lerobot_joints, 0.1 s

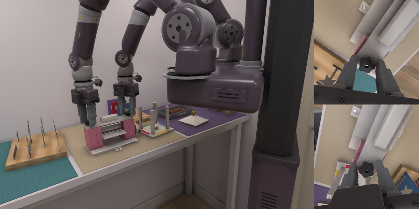R joints -32 35 35 84 0 26 -67, 402 28 124, 0 0 -100, 99 17 0, 38. L joints -1 36 33 84 0 26 90, 471 181 124, 1 0 -100, -100 1 -1, 38. Torso joints 803. Base. Camera -137 676 388, 50 -82 -27, -86 -51 -3
{"right_j1.pos": -32.5, "right_j2.pos": 35.1, "right_j3.pos": 34.9, "right_j4.pos": 84.0, "right_j5.pos": -0.3, "right_j6.pos": 25.8, "right_j7.pos": -66.9, "right_grip.pos": 40, "left_j1.pos": -1.1, "left_j2.pos": 36.4, "left_j3.pos": 32.9, "left_j4.pos": 84.4, "left_j5.pos": 0.2, "left_j6.pos": 25.6, "left_j7.pos": 90.3, "left_grip.pos": 40, "t1.pos": 803.5, "forward.pos": 0.0, "left.pos": 0.0, "turn_left.pos": 0.0}

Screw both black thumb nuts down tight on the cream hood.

{"right_j1.pos": -32.4, "right_j2.pos": 35.2, "right_j3.pos": 34.7, "right_j4.pos": 83.9, "right_j5.pos": -0.1, "right_j6.pos": 26.0, "right_j7.pos": -96.2, "right_grip.pos": 40, "left_j1.pos": -1.2, "left_j2.pos": 36.6, "left_j3.pos": 32.8, "left_j4.pos": 84.2, "left_j5.pos": -0.3, "left_j6.pos": 25.9, "left_j7.pos": 119.7, "left_grip.pos": 40, "t1.pos": 803.5, "forward.pos": -0.1, "left.pos": 0.1, "turn_left.pos": 0.0}
